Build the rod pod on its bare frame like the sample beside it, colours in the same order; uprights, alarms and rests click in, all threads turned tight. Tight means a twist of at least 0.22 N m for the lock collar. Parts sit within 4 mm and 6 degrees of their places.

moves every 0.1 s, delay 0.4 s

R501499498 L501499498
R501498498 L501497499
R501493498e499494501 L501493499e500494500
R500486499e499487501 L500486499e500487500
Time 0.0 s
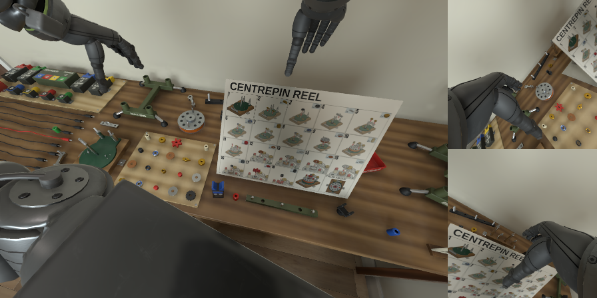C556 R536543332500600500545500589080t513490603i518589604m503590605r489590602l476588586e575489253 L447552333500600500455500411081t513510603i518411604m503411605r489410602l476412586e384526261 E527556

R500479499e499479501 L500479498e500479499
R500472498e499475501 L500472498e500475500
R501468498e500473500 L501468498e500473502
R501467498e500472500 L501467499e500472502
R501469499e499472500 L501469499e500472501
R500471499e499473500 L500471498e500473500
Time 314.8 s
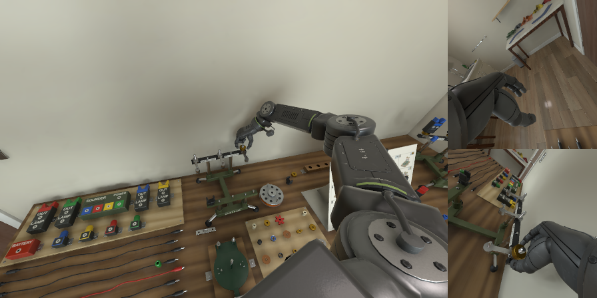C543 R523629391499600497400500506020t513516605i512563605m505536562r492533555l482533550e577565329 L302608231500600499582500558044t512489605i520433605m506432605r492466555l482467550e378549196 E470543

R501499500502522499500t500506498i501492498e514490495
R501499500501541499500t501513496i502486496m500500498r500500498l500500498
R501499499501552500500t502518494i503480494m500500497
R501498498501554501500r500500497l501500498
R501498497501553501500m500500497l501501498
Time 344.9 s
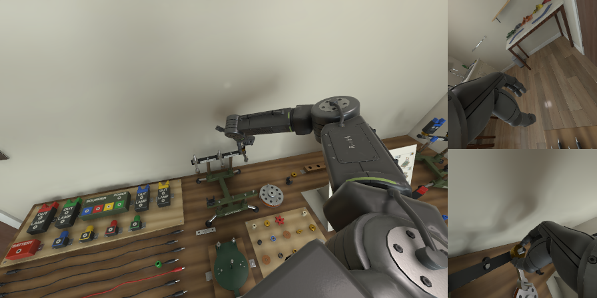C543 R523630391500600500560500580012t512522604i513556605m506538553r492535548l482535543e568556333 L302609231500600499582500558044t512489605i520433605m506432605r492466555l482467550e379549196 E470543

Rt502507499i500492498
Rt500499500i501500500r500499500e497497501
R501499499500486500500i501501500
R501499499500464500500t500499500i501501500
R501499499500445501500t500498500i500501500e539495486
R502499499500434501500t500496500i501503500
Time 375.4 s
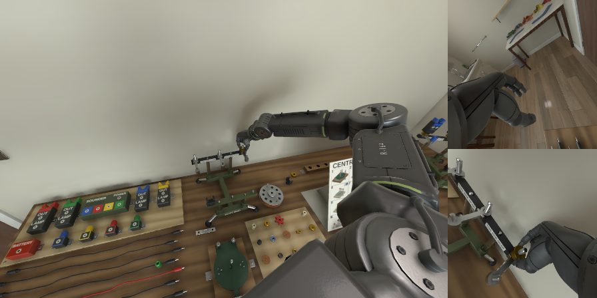C543 R522631391500600500445500583011t508522604i515555605m506538553r492536547l482535543e586555325 L302608231500600499582500558044t512489605i520433605m506432605r492466555l482467550e378549196 E470543

R501500499500485500500t500498500i500501500
R502500499499471500500t500498500i500502500
R502500500500459500500t502495500i500504500m500499503r500499502l500500501
R501499500500453501500t504496500i499505499m500500505r500498503l501498504
R500499500501447501500t504498500i498503499m500500505r500499505l500499503
R499498499500445502500t503500501i498501500m500500505r500499503l500498504
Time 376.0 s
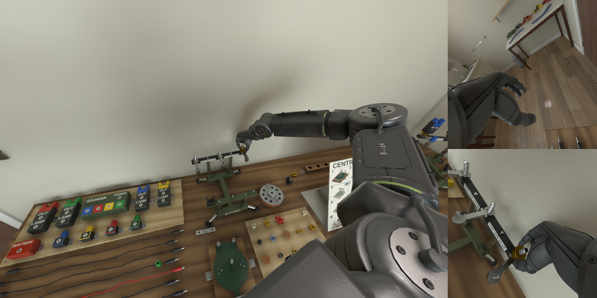C543 R523631390501600499437501578015t507520604i515558606m506538553r492536547l482535543e586556325 L302609231500600499582500558044t512489605i520433605m506432605r492466555l482467550e378549197 E470543

R498498499500458502500t502500501m500499504l500499503
R498498498500475502500i499499500m500499503r500500502
Rm500500502r500500502
R501499498l501500501
Rr500500502l501500501
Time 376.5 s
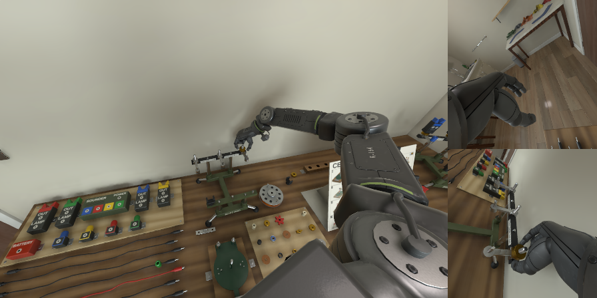C543 R523631391501600499402502521021t511516604i513563605m506537559r492534552l482533547e581562327 L302608231500600499582500558044t512489605i520433605m506432605r492466555l482467550e378549197 E470543

hold
R502500500501501500500
R503501501
R503501501501501500500
R503501500501501500500
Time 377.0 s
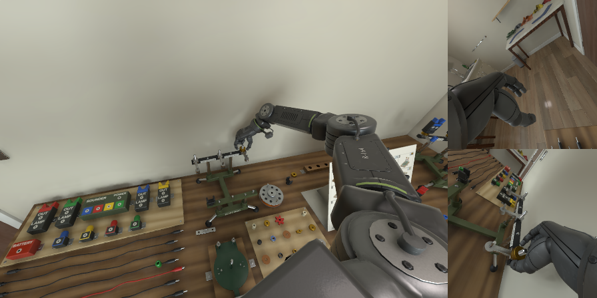C543 R522631390500600499400500506021t512516605i513562605m506537562r492534554l482533550e578564329 L302608231500600499582500558044t512489605i520433605m506432605r492466555l482467550e378549197 E470543

hold
hold
hold
hold
Rt501507500i500495500
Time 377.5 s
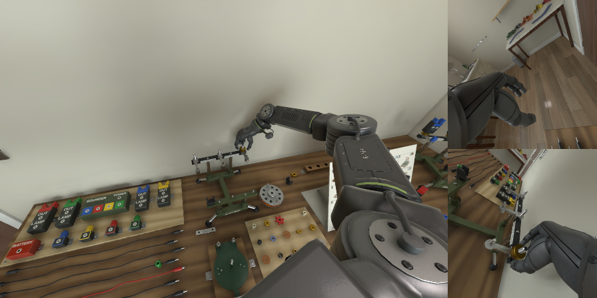C543 R523631391500600500400500508021t512516605i513562605m506537562r492534555l482533550e578564329 L302609231500600499582500558044t512489605i520433605m506432605r492466555l482467550e378549197 E470543

R500499499500501500500t501512500i501489500
Rt501511500i501488500
R501499499500502500500t501508498i501492498
R501499499500502500500t502522491i503479491m500500498r500500498l500500498
R501500499500502500500t504534482i506467482m500500497
R501499500500502500500t505535482i507466482r500500498
R501499499500503500500t505537481i507464481m500500497r500500498l501500498
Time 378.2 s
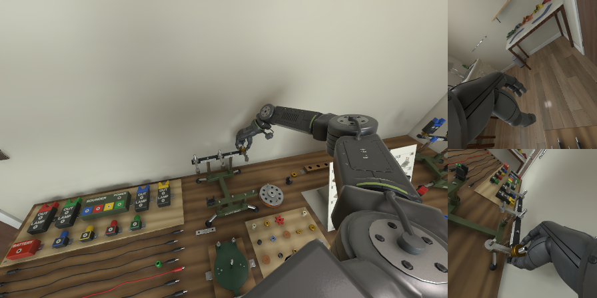C543 R523631391500600501400500509013t513522606i513558606m506537562r492534555l482533550e578564329 L302609231500600499582500558044t512489605i520433605m506432605r492466555l482467550e378549197 E470543

R501498499500507501500r500500498
R501499499500512501500m500500497r500500498l501500498e506494498
R501499499500515500500r500500498l500500498
R501499499500517500500
R501499499501517500500t508536481m500500498r500500498l500500498
